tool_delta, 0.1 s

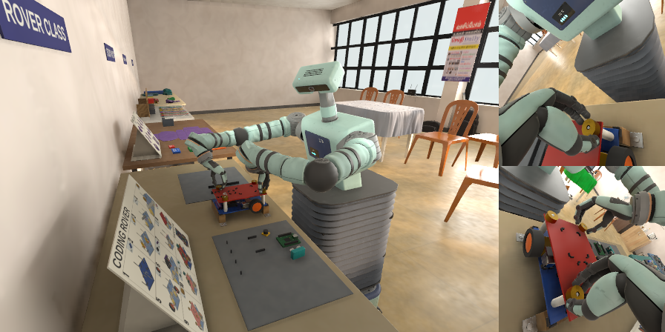R -132 459 985, 0 100 0, 84 0 -55, 18, tips 13 24 104, 20 53 105, 5 54 105. L 48 457 951, 0 100 0, -44 0 -90, 26, tips 13 -20 104, 20 -59 106, 5 -59 105. Base. Camera 560, 0 35 94, 100 1 0

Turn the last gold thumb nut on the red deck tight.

R501500500500500552485t499508498i500498499m500497499 L501500498500501447501t500500500i500500500m500500500 B500500500
